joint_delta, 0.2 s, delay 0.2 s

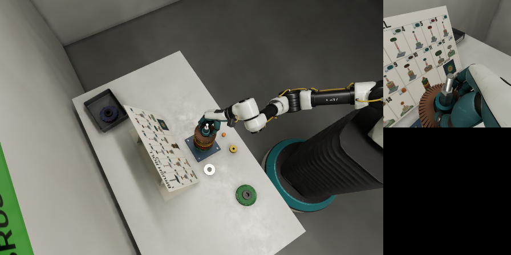R joints 34 44 88 15 -81 79, 570 -571 206, 48 12 -87, 24 -97 0, 23, tips 15 20 125, 15 72 125, 6 45 63, -10 43 56, -22 42 51. Torso joints 287. Base. Camera 870 -367 1145, -26 -26 -93, -74 67 2

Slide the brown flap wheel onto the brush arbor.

R485527523525490514511t500490500i500510500m500499503r500499502l501499501 B500500500
